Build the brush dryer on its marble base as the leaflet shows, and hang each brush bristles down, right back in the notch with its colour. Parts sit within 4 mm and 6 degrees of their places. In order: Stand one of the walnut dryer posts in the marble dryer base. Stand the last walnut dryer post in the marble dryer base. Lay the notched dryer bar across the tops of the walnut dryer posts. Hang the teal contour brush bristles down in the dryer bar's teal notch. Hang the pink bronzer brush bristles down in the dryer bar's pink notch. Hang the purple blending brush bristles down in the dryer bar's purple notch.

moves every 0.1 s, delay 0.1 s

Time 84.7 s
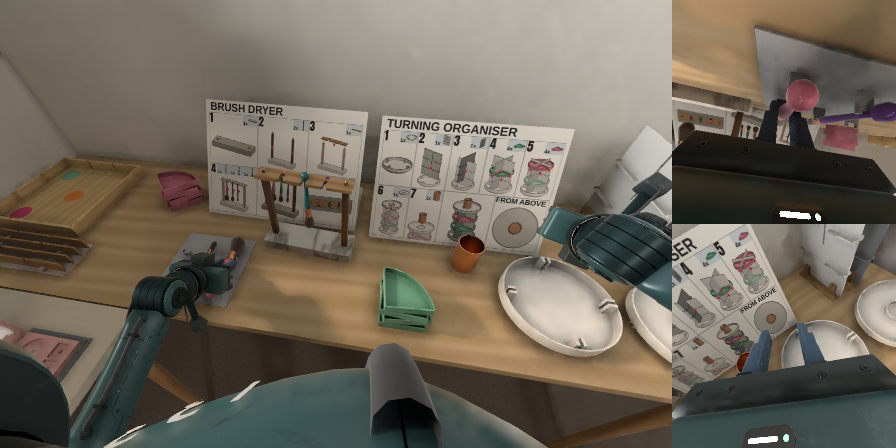C546 R604593337547558567582500443037e624573242 L435637352513563576401500517016e421612235 E510546

L499483492
L499490495
hold
hold
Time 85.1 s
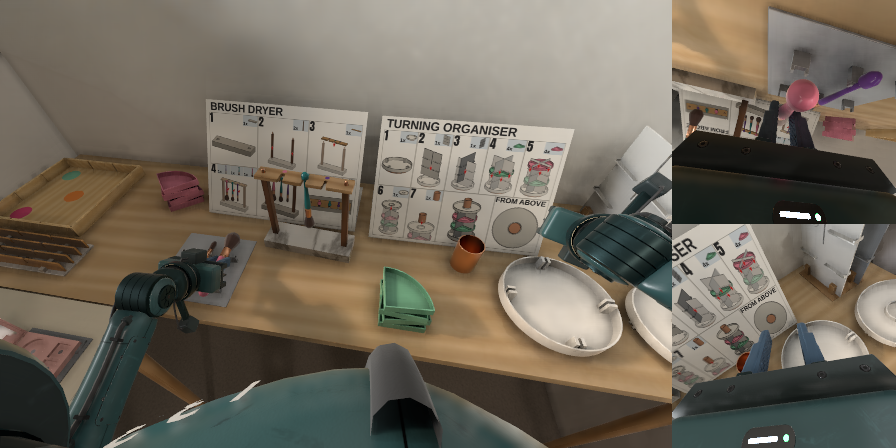C546 R604593337547558567582500443037e624573242 L435631350513563576401500517016e420612234 E510546

hold
hold
L501499501501504504500
L502498501502509508500
L503498500503512510500
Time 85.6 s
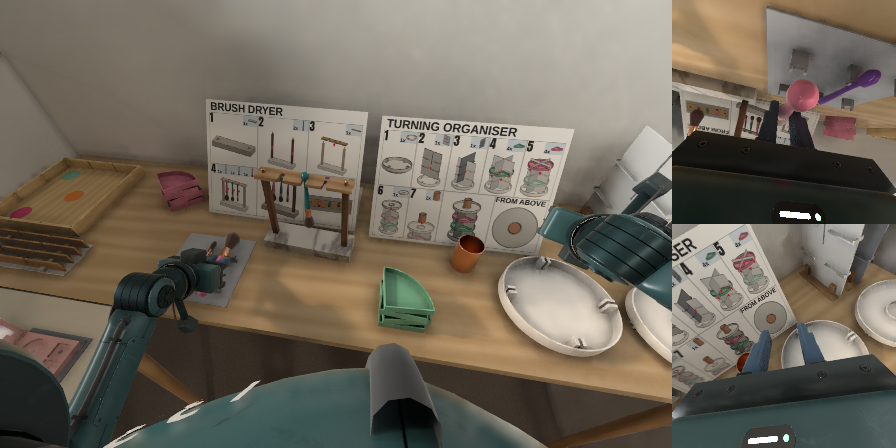C546 R604593337547558567582500443037e624573242 L435631350513563576402496521016e417611234 E510546

L503498500503514511500
L503498500503514512500
L503498501503514512500
L503497501503514513500
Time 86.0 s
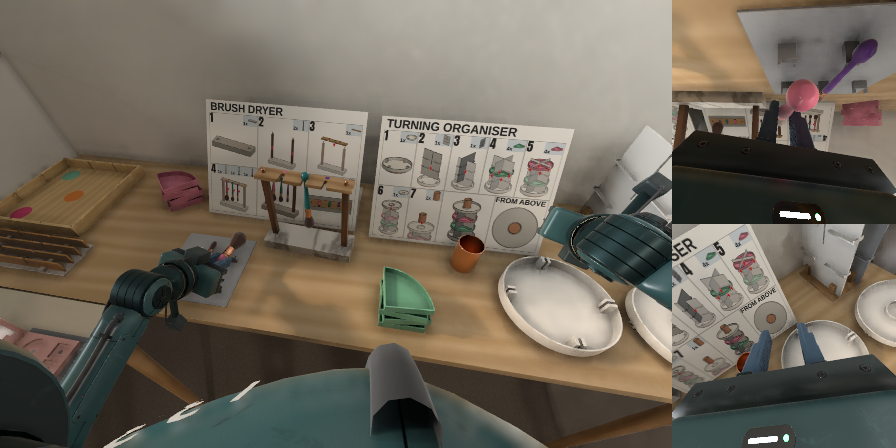C546 R604593337547558567582500443037e624573242 L436630350518562576411478539016e407606236 E510546

L503497501503514513500
L503497500503514512500
L503497500503514512500e484490507
L503497501503514513500
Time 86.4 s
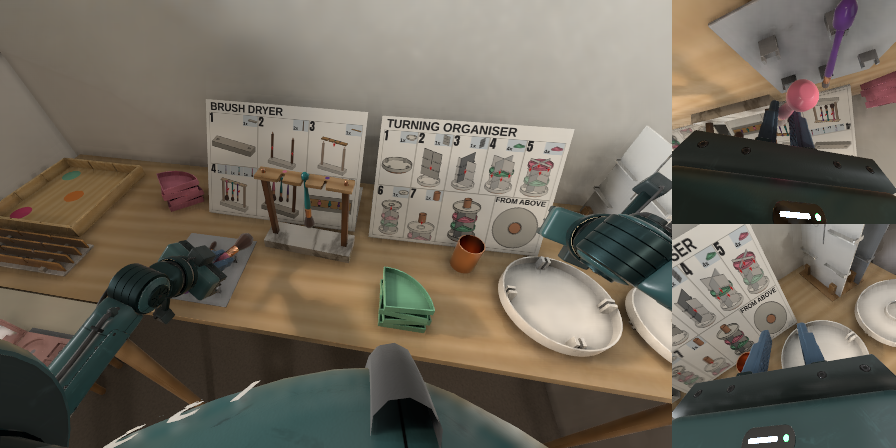C546 R604593337547558567582500443037e624573242 L437629350522563574427460556016e398601239 E510546

L503497501503513513500
L503498501503514513500
L504497501503514513500
L504497501503514513500
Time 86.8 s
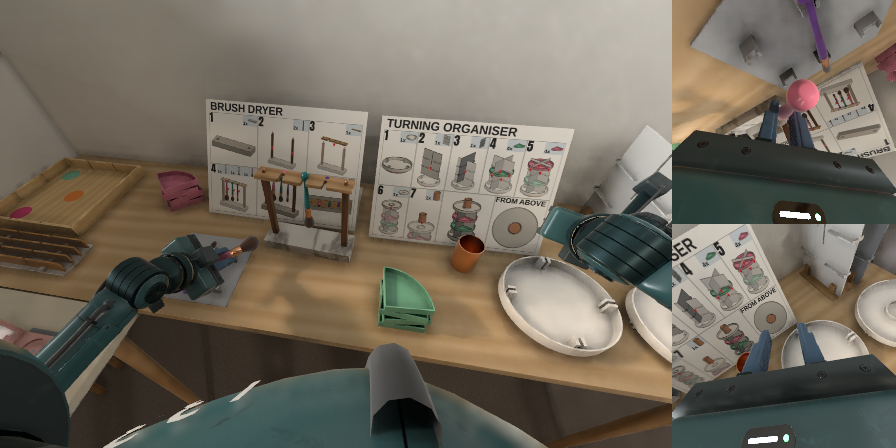C546 R604593337547558567582500443037e624573242 L439627351524564573447446565016e393597243 E510546

L504497501503513513500
L504497501503513513500
L505496501503514513500
L505496501503514512500
